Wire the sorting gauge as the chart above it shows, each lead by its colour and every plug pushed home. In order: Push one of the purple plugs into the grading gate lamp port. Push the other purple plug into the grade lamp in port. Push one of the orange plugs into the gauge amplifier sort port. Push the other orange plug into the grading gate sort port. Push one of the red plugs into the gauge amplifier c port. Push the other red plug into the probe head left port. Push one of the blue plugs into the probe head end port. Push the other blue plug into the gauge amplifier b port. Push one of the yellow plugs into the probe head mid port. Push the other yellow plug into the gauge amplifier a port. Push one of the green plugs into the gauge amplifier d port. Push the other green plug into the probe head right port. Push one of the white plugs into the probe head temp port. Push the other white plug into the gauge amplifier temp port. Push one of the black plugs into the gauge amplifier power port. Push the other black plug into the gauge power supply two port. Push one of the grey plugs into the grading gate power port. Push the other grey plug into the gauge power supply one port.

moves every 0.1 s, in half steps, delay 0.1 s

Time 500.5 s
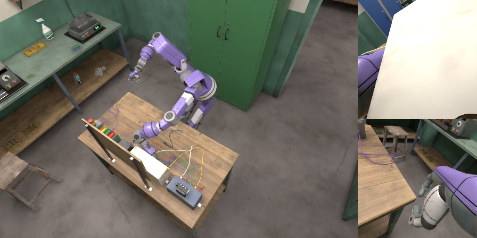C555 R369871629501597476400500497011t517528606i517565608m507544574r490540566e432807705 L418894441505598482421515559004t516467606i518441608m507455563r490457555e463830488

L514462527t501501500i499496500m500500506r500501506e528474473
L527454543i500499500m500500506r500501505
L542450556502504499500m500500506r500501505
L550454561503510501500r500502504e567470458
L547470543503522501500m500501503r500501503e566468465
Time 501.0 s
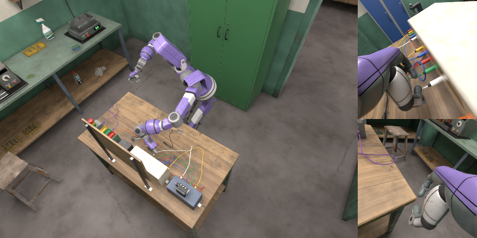C555 R369871629501597476400500497011t517528606i517565608m507544574r490540566e433807705 L423883450505598482422515561009t517469606i518436608m507456571r490459563e473824480

L540484522503532501500
L528496505504536500500r500500501
L523500497504536500500
L522500495503536503500
L522500495503536503500
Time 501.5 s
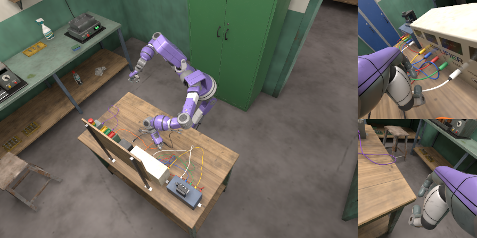C555 R369871629501597476400500497011t517528606i517565608m507544574r490540566e432807705 L432879456498599483441513580008t517469606i518436608m507457574r490460566e490819473

L520500496504538500500
L519500494504538500500
L520500496503536503500
L521502498503536503500
L520504500503538501500
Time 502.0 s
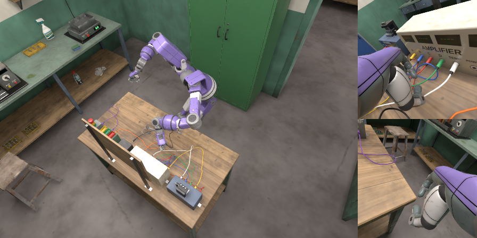C555 R369871629501597476400500497011t517528606i517565608m507544574r490540566e432807705 L437879454492599488472509596008t517469606i518436608m507457574r490460566e506816470

L519506505504538500500
L518508512504536500500
L518510516504536500500
L517512519503538501500
L518512521503538501500
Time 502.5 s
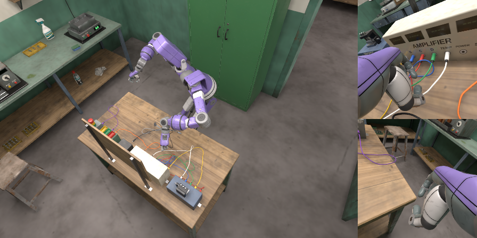C555 R369871630501597476400500497011t517528606i517565608m507544574r490540566e432807705 L442881457488599495506506600008t517469606i518436608m507457574r490460566e521815471

L518512521504536500500
L518514523504536500500
L518514521504538500500
L518514521504538500500
L518514521504536498500
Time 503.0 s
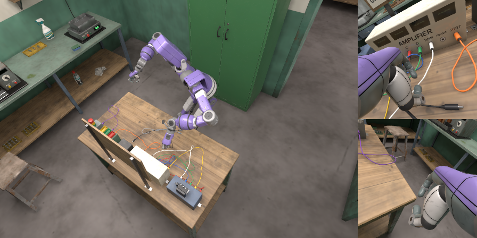C555 R369871629501597476400500497011t517528606i517565608m507544574r490540566e432807705 L447884463488599502540503592008t517469606i518436608m507457574r490460566e534814474

L516512522504536498500
L512510519504532498500
L510508513502524499500
L505504507
L502502504502504499500
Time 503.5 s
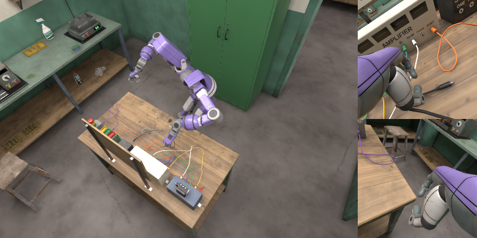C555 R369871629501597476400500497011t517528606i517565608m507544574r490540566e432807705 L451888468491599508566500575008t517469606i518436608m507457574r490460566e542812476

hold
hold
L491512508t500503500i499498500
L481526517501504502500
L472540527500506500500
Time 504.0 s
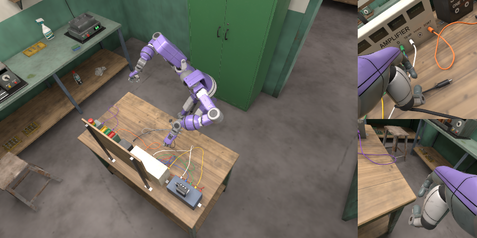C555 R369871629501597476400500497011t517528606i517565608m507544574r490540566e432807705 L450889469491599508567500574008t517470606i518436608m507457574r490460566e541812476

L470548530498506501500
L473550524498504501500
L483544516e460512489
L494532507500502500500e473506494
L498518501
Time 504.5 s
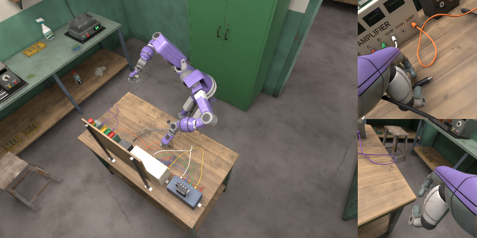C555 R369871629501597476400500497011t517528606i517565608m507544574r490540566e432807705 L444901475491599509570500571012t517472606i517434608m507457574r490460566e530817473

L503512501
L500504500
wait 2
Lt501495500i501505500
hold
Lt500496500
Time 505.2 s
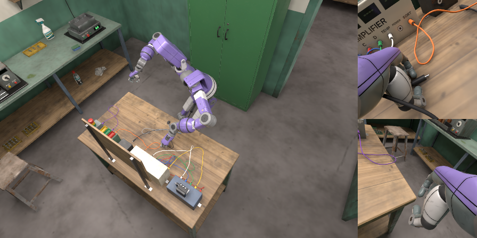C555 R369871630501597476400500497011t517528606i517565608m507544574r490540566e432807705 L443903476491599508571500571011t517471606i517435608m507457574r490460566e529817472

Lt500498500i500505500
hold
Lt500498500i500505500
Lt500497500i501505500
Lt500498499i500503499
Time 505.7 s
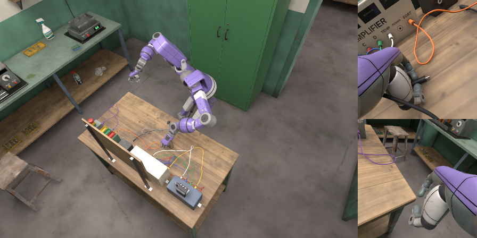C555 R369871630501597476400500497011t517528606i517565608m507544574r490540566e432807705 L443903476491599508571500571002t518467606i518442608m507457574r490460566e528817472

Lt501490495i502510494m500500498r500500498
Lt502482490i504517489m500500497r500500497
L500496500t502480489i504518488m500500497
L500486500m500500497r500500497
L501468497t503481489i504518488m500500497r500500497
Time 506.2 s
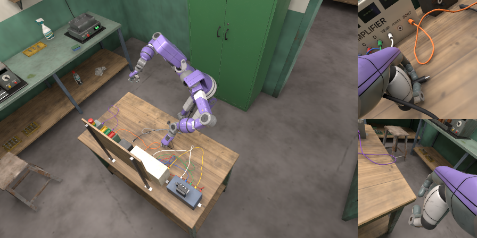C555 R369871629501597476400500497011t517528606i517565608m507544574r490540566e432807705 L444903476491599509571500571000t518464605i519444607m507457571r490460563e529817472

L505446496m500500497
L507436495m500500497r500500497
L506442493
L504458494m500500497r500499497
hold
